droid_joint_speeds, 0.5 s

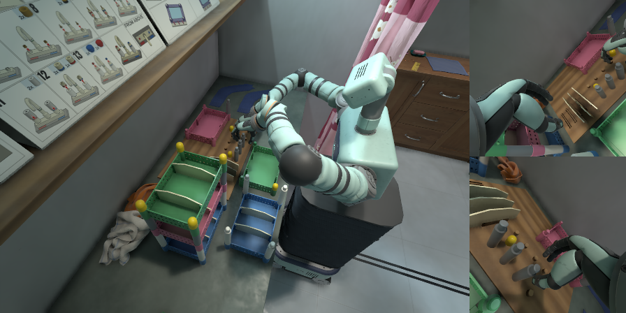R joints 77 61 -66 116 75 -84 92, 532 -142 129, 0 0 -100, 99 17 0, 38, tips 13 14 105, 20 65 105, 6 64 105. L joints 139 64 -106 122 105 -73 105, 471 92 300, 0 0 -100, -100 8 0, 38, tips 13 -14 104, 20 -64 106, 5 -65 106. Torso joints 205. Base. Camera 325 708 935, 18 -62 -76, -95 -31 3

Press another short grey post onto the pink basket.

[-0.20, -0.11, -0.06, -0.08, -0.31, 0.13, 0.00, 0.64, 0.000, 0.014, 0.000, 0.000, -0.008, 0.000, 0.000, -0.010, 0.000, 0.00, 0.00, 0.00, 0.00, 0.00, 0.00, 0.00, 0.53, 0.000, 0.000, 0.000, 0.000, 0.000, 0.000, 0.000, 0.000, 0.000, 0.000, 0.000, 0.000, 0.000]
